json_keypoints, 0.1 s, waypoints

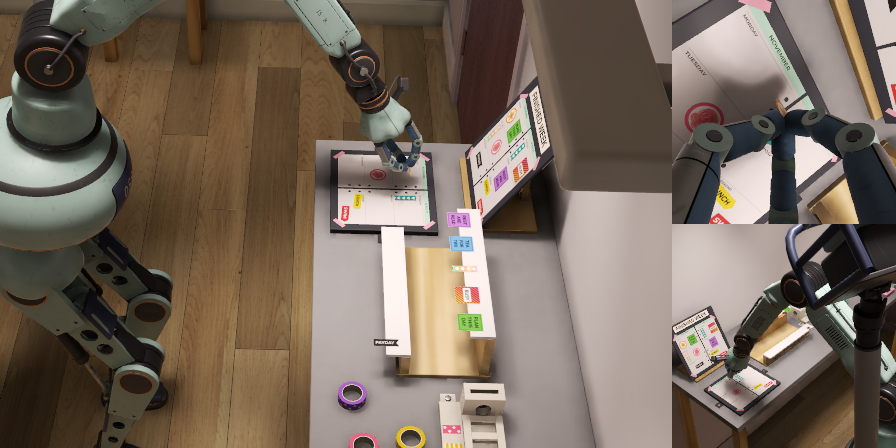R 593 26 69, 42 -2 -91, 47 -85 23, 0, tips 0 -7 147, 7 4 147, -6 3 147. Base. Camera 421 -1556 1467, 2 71 -70, 100 0 4
{"arm": {"points": [542.8, 28.0, 177.9, 588.5, 34.2, 66.7, 597.9, 17.2, 71.4], "thumb": [0.0, -7.1, 146.8], "index": [7.2, 4.2, 146.6], "middle": [-6.5, 3.2, 146.8]}, "base": [0.0, 0.0, 0.000]}

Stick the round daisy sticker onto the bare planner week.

{"arm": {"points": [560.0, 69.7, 168.2, 597.8, 78.3, 54.2, 607.5, 61.1, 57.9], "thumb": [0.0, 0.2, 142.7], "index": [-0.4, -0.4, 142.1], "middle": [0.7, -0.8, 141.9]}, "base": [0.0, 0.6, 0.000]}
